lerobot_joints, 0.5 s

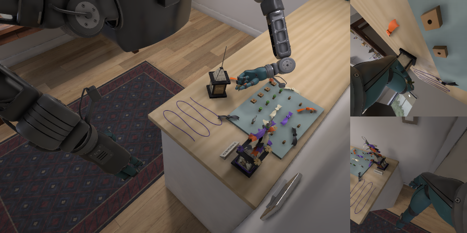R joints 24 122 -41 132 128 -45 14, 311 -353 1115, -44 39 -81, 89 10 -44, 96, tips 15 -12 123, 21 106 124, 4 106 125, -13 107 122. L joints 39 69 -83 88 137 -85 114, 285 274 896, -6 -100 -6, 86 -8 51, 1, tips 15 -35 125, 16 -57 126, 6 -44 71, -10 -40 63. Torso joints 451. Base. Camera 606 -457 1612, -44 43 -79, 69 72 1
{"right_j1.pos": 23.7, "right_j2.pos": 122.1, "right_j3.pos": -41.4, "right_j4.pos": 132.1, "right_j5.pos": 127.9, "right_j6.pos": -45.0, "right_j7.pos": 13.8, "right_grip.pos": 100, "right_thumb_x.pos": 15.0, "right_thumb_y.pos": -12.1, "right_thumb_z.pos": 123.1, "right_index_x.pos": 21.1, "right_index_y.pos": 105.7, "right_index_z.pos": 124.2, "right_middle_x.pos": 3.9, "right_middle_y.pos": 106.3, "right_middle_z.pos": 125.3, "right_ring_x.pos": -12.5, "right_ring_y.pos": 106.7, "right_ring_z.pos": 121.6, "left_j1.pos": 38.7, "left_j2.pos": 69.2, "left_j3.pos": -83.2, "left_j4.pos": 87.7, "left_j5.pos": 137.0, "left_j6.pos": -85.0, "left_j7.pos": 114.3, "left_grip.pos": 1, "left_thumb_x.pos": 15.0, "left_thumb_y.pos": -34.7, "left_thumb_z.pos": 124.9, "left_index_x.pos": 16.1, "left_index_y.pos": -57.5, "left_index_z.pos": 126.1, "left_middle_x.pos": 6.3, "left_middle_y.pos": -43.6, "left_middle_z.pos": 71.2, "left_ring_x.pos": -9.9, "left_ring_y.pos": -40.2, "left_ring_z.pos": 63.0, "t1.pos": 451.2, "forward.pos": 0.0, "left.pos": 0.0, "turn_left.pos": 0.0}

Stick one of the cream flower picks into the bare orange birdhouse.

{"right_j1.pos": 23.8, "right_j2.pos": 122.1, "right_j3.pos": -41.5, "right_j4.pos": 132.1, "right_j5.pos": 127.9, "right_j6.pos": -45.0, "right_j7.pos": 13.7, "right_grip.pos": 100, "right_thumb_x.pos": 14.9, "right_thumb_y.pos": -12.0, "right_thumb_z.pos": 123.1, "right_index_x.pos": 21.1, "right_index_y.pos": 105.6, "right_index_z.pos": 124.3, "right_middle_x.pos": 3.9, "right_middle_y.pos": 106.3, "right_middle_z.pos": 125.3, "right_ring_x.pos": -12.6, "right_ring_y.pos": 106.7, "right_ring_z.pos": 121.6, "left_j1.pos": 52.4, "left_j2.pos": 63.0, "left_j3.pos": -88.5, "left_j4.pos": 101.2, "left_j5.pos": 113.4, "left_j6.pos": -103.3, "left_j7.pos": 149.8, "left_grip.pos": 0, "left_thumb_x.pos": 15.2, "left_thumb_y.pos": -39.3, "left_thumb_z.pos": 123.9, "left_index_x.pos": 16.8, "left_index_y.pos": -52.7, "left_index_z.pos": 124.9, "left_middle_x.pos": 6.3, "left_middle_y.pos": -43.5, "left_middle_z.pos": 71.1, "left_ring_x.pos": -9.9, "left_ring_y.pos": -40.2, "left_ring_z.pos": 62.9, "t1.pos": 451.1, "forward.pos": 0.1, "left.pos": 0.0, "turn_left.pos": 0.0}
